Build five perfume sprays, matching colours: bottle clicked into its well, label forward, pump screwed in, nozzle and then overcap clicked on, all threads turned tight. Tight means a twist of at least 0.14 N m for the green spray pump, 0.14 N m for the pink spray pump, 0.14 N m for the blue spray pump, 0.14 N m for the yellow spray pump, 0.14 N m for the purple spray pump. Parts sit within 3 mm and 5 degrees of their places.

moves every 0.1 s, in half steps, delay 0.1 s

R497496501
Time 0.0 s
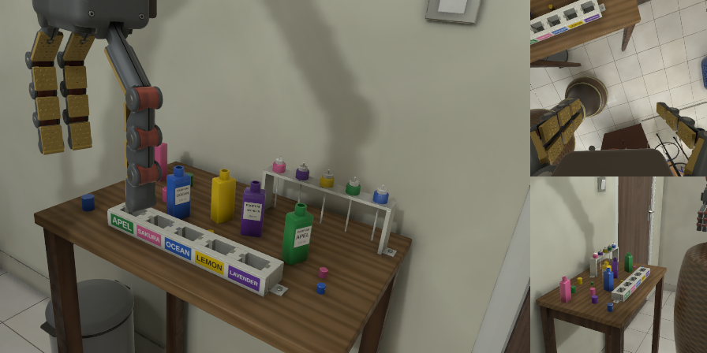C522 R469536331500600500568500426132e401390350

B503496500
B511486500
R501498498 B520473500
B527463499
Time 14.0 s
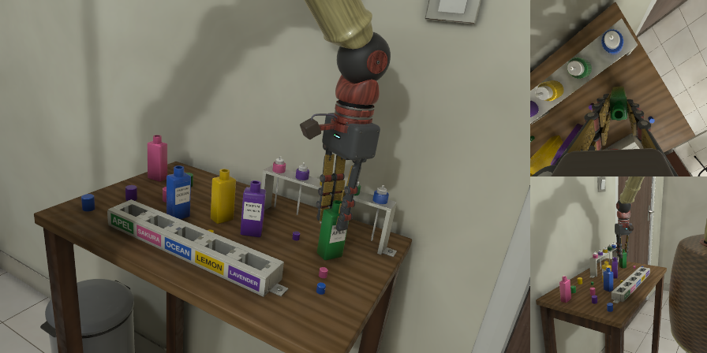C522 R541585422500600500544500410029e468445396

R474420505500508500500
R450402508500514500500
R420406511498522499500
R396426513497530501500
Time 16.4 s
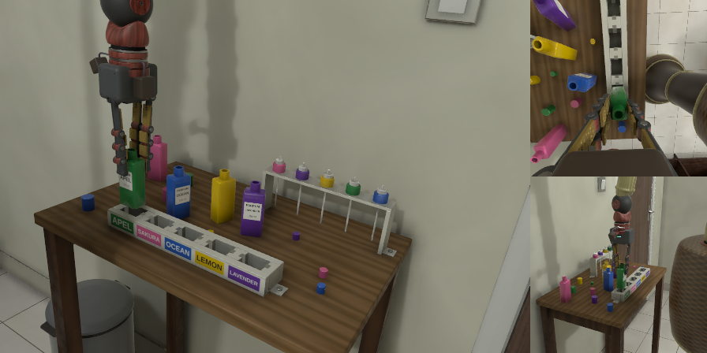C522 R445573436500600500448500415029e420406411

R503498497
R504500495
R504498495
hold
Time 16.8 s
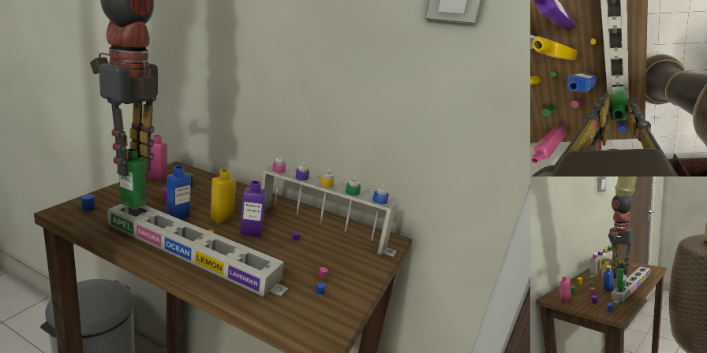C522 R446574436500600500448500415029e421407411

hold
hold
R497504501
R497510503
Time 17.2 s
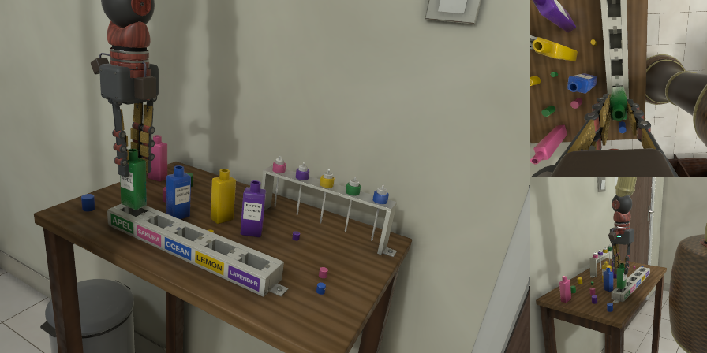C522 R446574436500600500448500415029e421407411

R497516501502502501500
R501518498
R501528496
R500536496501500498500
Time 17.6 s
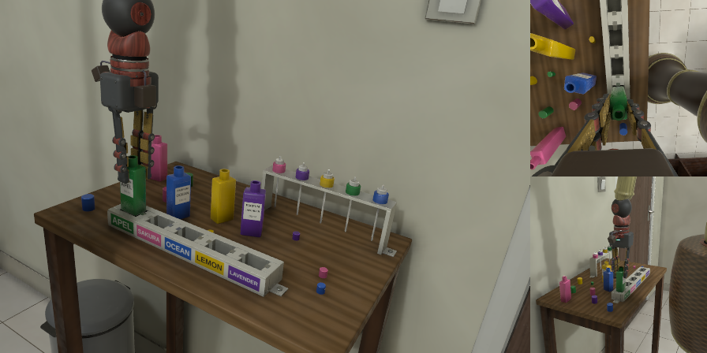C522 R446578437500600500447500415029e422409412

R496544494
R494542493
R493532491
R491530490
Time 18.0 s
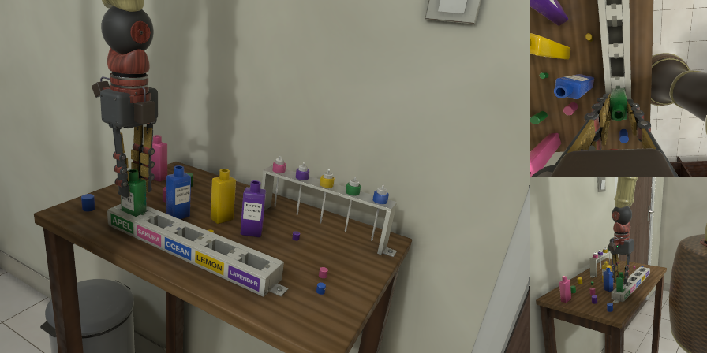C522 R446584437501600501447501415029e425415416

R494518493
R499504497
R498496499
R498490499
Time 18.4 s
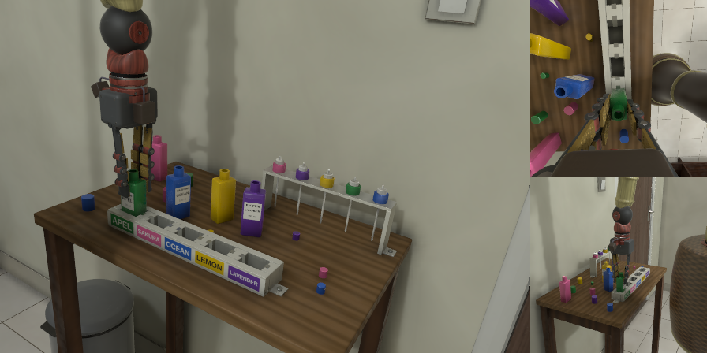C522 R446584437501600501447501415029e425415416

R498488499
hold
hold
R498488499499500502513
hold
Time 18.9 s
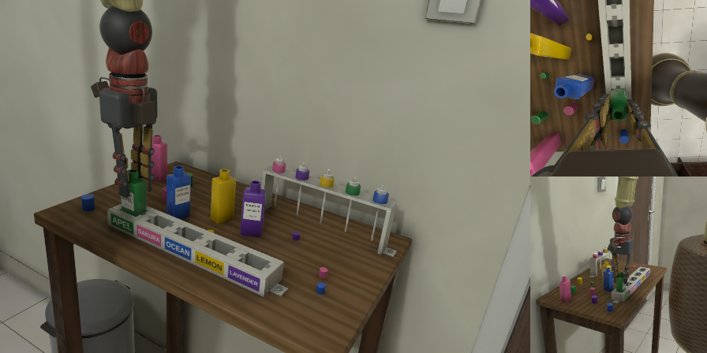C522 R446584437501600501447501415029e425415415

hold
hold
hold
R501498496
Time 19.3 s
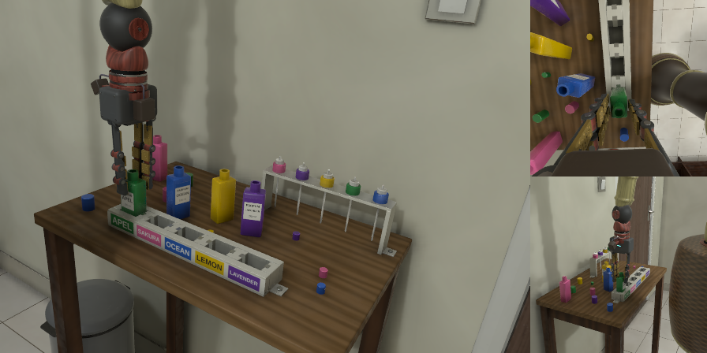C522 R445583437501600501447501415040e424414415

hold
hold
R499488497
R499472497
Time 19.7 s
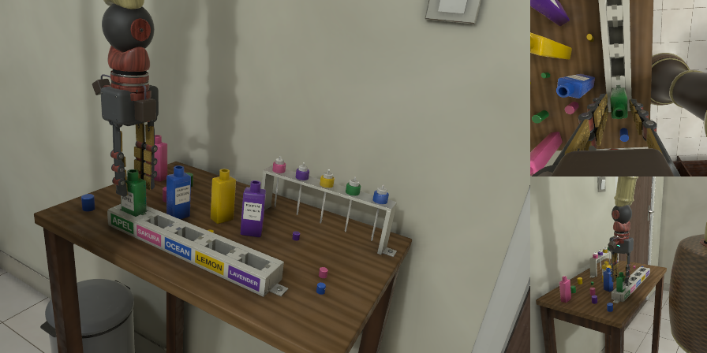C522 R446583437500600500447500415042e425414415

R498442499500500500504
R500412504
R499406525500498500500
R496428552500496500500
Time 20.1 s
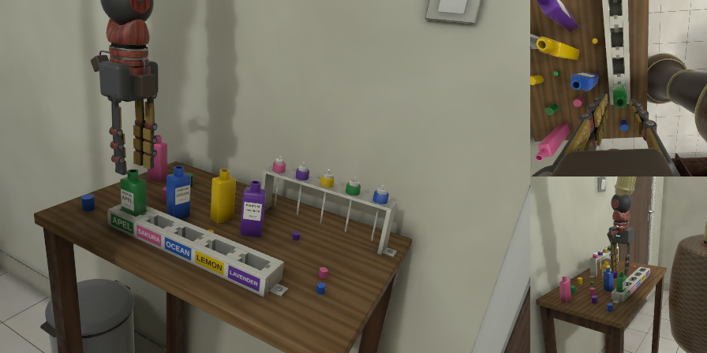C522 R446570438500600501447501415042e420406410

R497460583499496502500
R497490606499496502500
R497506617499494502500
R494508618500494500500
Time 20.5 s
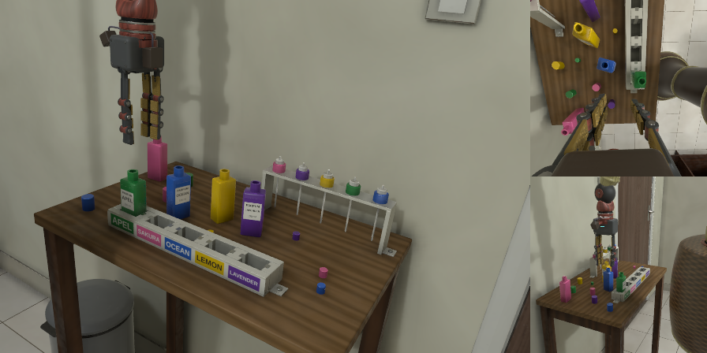C522 R445564456500600500450500414046e414403414

R493506616502494501500
R494504614503494499500
R495508612
R495514610503496499500
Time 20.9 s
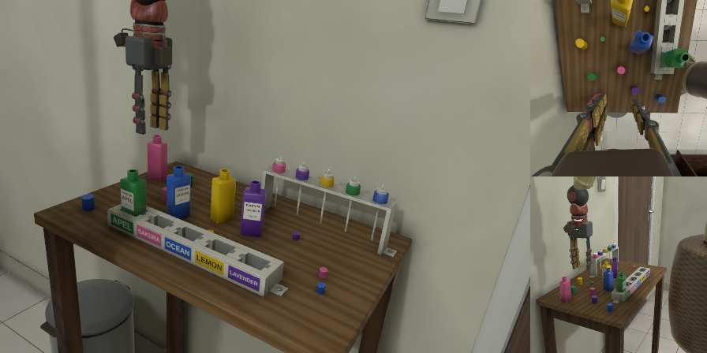C522 R444566481500600499453499411046e413411427

R494522586504496501500
R498528549504496501500
R500524517
hold
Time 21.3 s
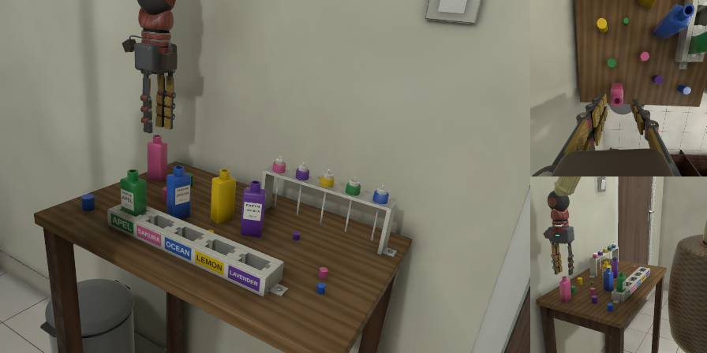C522 R444571497500600499456499410046e412420437

hold
hold
hold
R503510499500502500500
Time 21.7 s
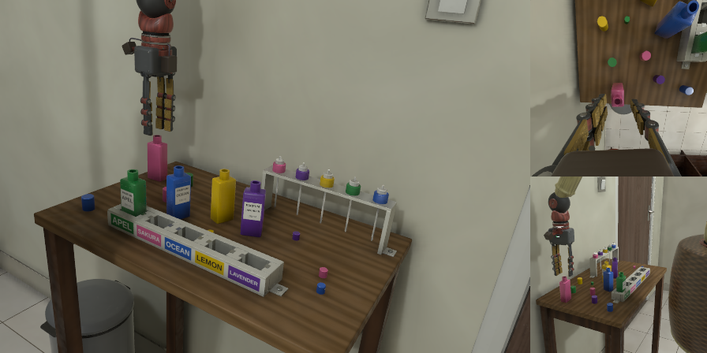C522 R443572497500600500456500410046e412421438

R503524499500504500500
R501544496500504500500
R501554496
R500548496
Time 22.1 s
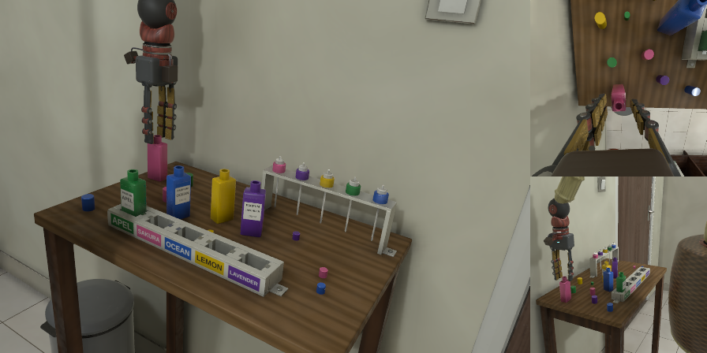C522 R444579498500600500454500411046e414425440

R499530497501500498473
R497514497
hold
hold
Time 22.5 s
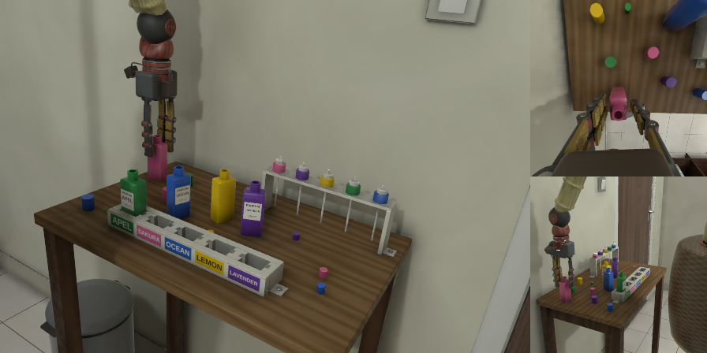C522 R444585498500600500454500411046e415431443

R501496496
Re511508511
hold
hold
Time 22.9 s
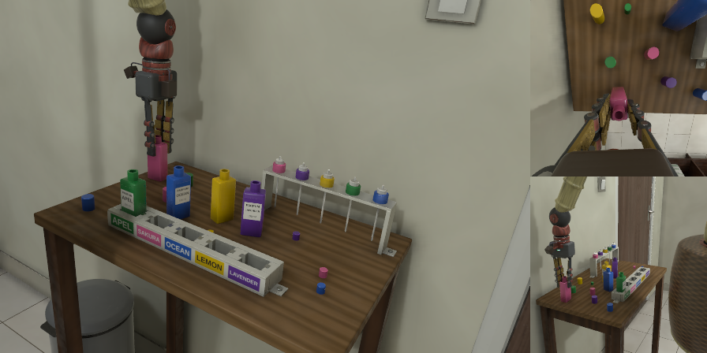C522 R444585498500600500454500411030e415431443

hold
hold
hold
R498496495
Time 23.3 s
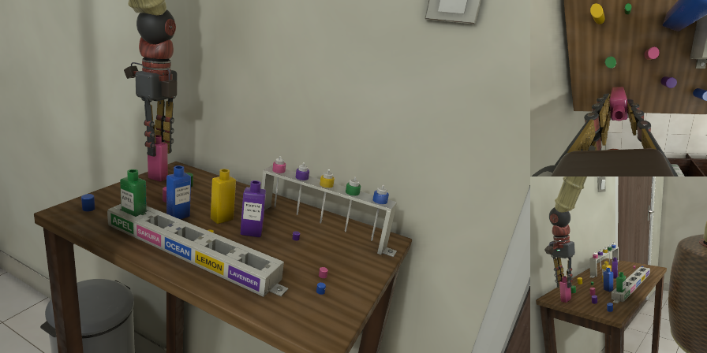C522 R444585498501600500454500411029e415431443

hold
hold
hold
R502488490502490501500
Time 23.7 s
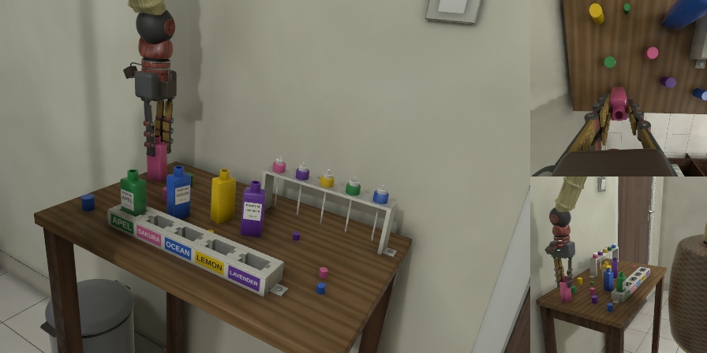C522 R444585497501600500454500411029e415431443

R505478476502474501500
R513464451500446500500
R517454429500418500500
R520446416500398500500
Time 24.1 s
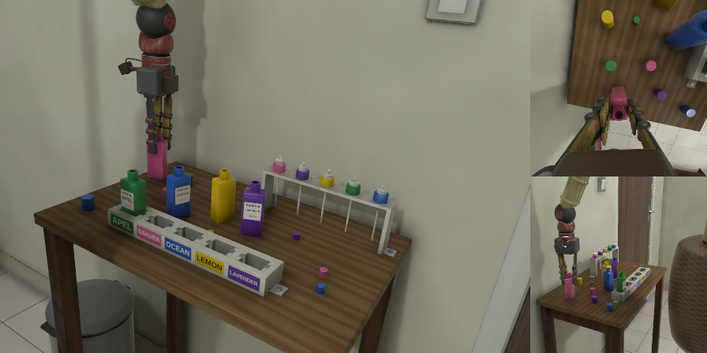C522 R445581491500600501480501402029e415426440

R520444411498392499500
R522446412498390499500
R522448412498388499500
R522446412498388499500
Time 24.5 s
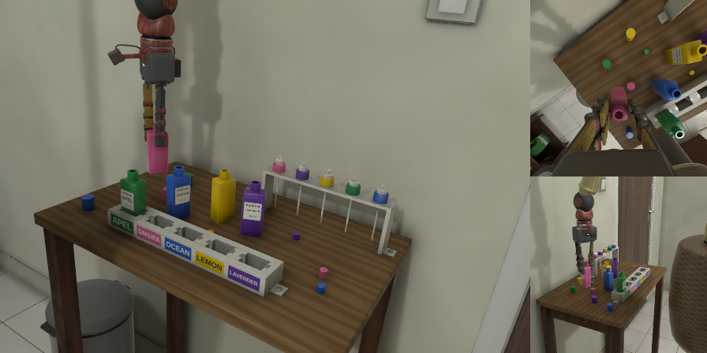C522 R450570473500600502554501416029e417414427

R520446411496390499500
R521448409496390499500
R523452410498388499500
R523460410498388499500
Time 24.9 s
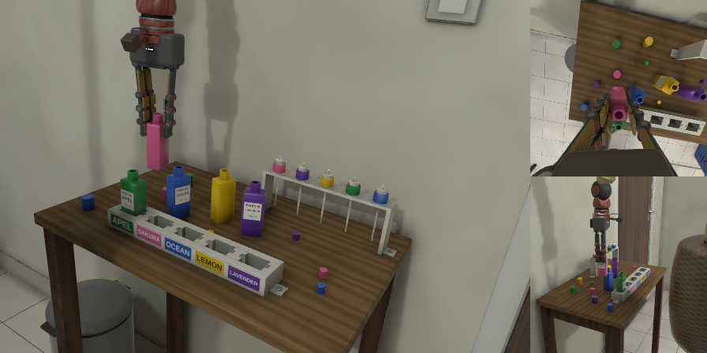C522 R454560454500600501598500480029e417403414

R523470410498390499500
R522490412498392499500
R520510416498396499500
R517550429498410499500
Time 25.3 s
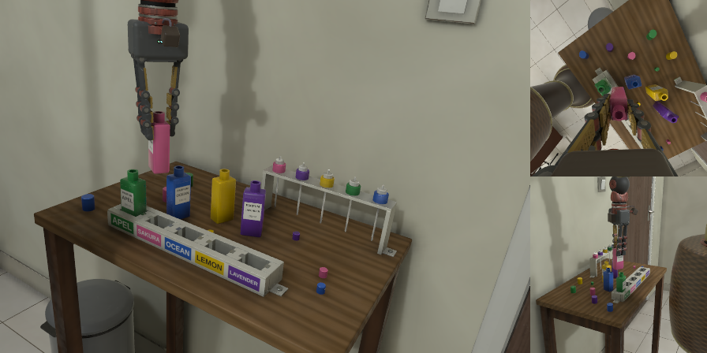C522 R458556436500600501583499555029e418397402

R513584445498430499500
R507588466498460499500
R503564486499484497500
R500530496
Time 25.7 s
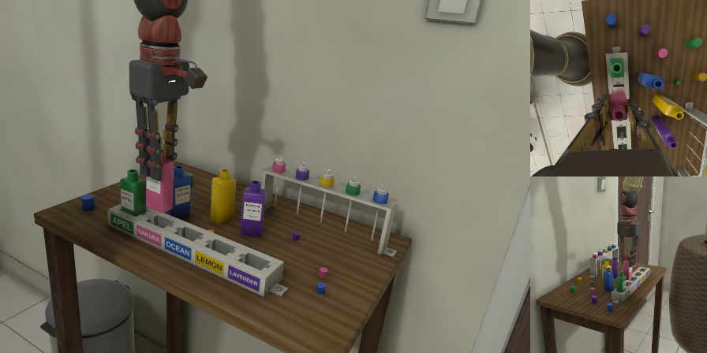C522 R461571427499600500553500585029e427405402

R497508497501498498500
hold
hold
hold
